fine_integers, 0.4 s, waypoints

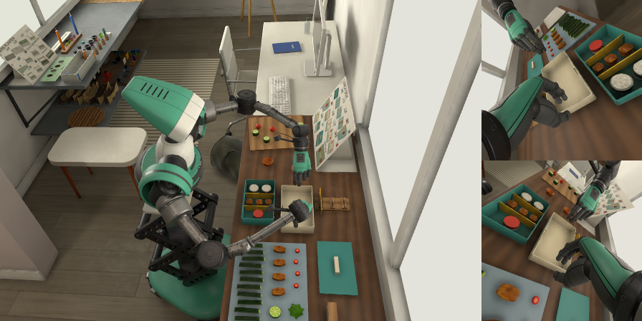R 528 -189 975, 1 1 -100, 9 100 1, 22, tips 15 28 125, 24 66 125, 6 65 125, -10 40 66, -21 39 59. L 534 60 946, 1 0 -100, -1 100 0, 22, tips 15 -28 125, 23 -65 125, 6 -65 126, -10 -40 66, -21 -39 59. Base. Camera 486 -1142 2214, -12 72 -69, 99 9 -7
52832,-18920,97501,1436,31308,123,2208,1488,2821,12484,2364,6553,12549,621,6505,12535,-963,4030,6561,-2140,3939,5924,53351,5965,94584,-185,31363,19,2217,1499,-2816,12456,2349,-6523,12532,629,-6544,12573,-1014,-4011,6602,-2107,-3939,5927,0,0,0

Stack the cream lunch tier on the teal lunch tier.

53985,-16895,94381,-125,31300,21,2171,1504,2816,12482,2362,6558,12548,619,6511,12532,-964,4039,6527,-2122,3938,5927,53325,5949,94503,-131,31295,85,2247,1497,-2871,12419,2351,-6548,12505,628,-6482,12529,-1019,-4015,6598,-2138,-3935,5889,-10,-6,-2
